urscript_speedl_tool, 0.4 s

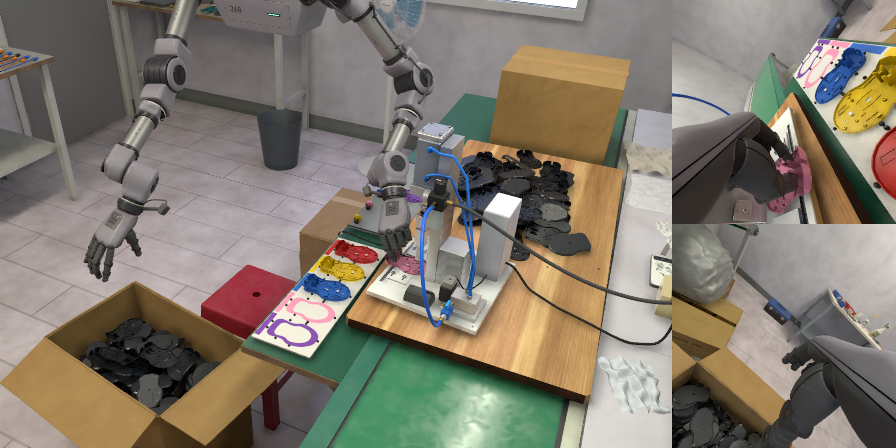R -522 913 1237, -9 99 5, -52 0 -86, 96, tips 15 -12 123, 26 105 124, 5 106 125, -16 106 122, -40 102 103. L 175 882 1260, 33 92 -20, 32 9 94, 5, tips 15 -32 124, 22 -59 126, 5 -44 67, -12 -41 59, -27 -39 54. Base. Camera 963, 1 53 85, 100 -2 0

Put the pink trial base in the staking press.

speedl(in_tool([0.000, 0.000, 0.000, 0.00, 0.00, 0.00]), a=5) # right
rq_move(0) # right
set_thumb([0.000, 0.000, 0.000]) # right
set_index([0.000, 0.000, 0.000]) # right
set_middle([0.000, 0.000, 0.000]) # right
set_ring([0.000, 0.000, 0.000]) # right
set_little([0.000, 0.000, 0.000]) # right
speedl(in_tool([0.000, 0.000, 0.000, 0.00, 0.00, 0.00]), a=5) # left
rq_move(234) # left
set_thumb([-0.001, 0.010, 0.001]) # left
set_index([0.000, -0.009, 0.001]) # left
set_middle([0.000, 0.000, 0.000]) # left
set_ring([0.000, 0.000, 0.000]) # left
set_little([0.000, 0.000, 0.000]) # left
set_base([0.000, 0.000, 0.000])
